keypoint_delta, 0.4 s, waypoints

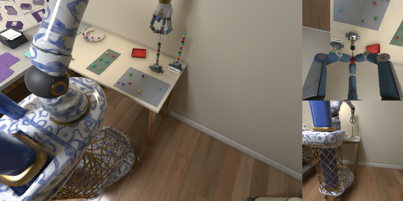R 75 435 702, 0 100 0, -68 0 73, 13, tips 0 -15 132, 13 7 132, -13 7 132. Base. Camera 1479, 5 84 54, 100 -6 0

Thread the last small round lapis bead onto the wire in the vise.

R498481498505499495496499504t500497500i502501500m497502500 B500500500
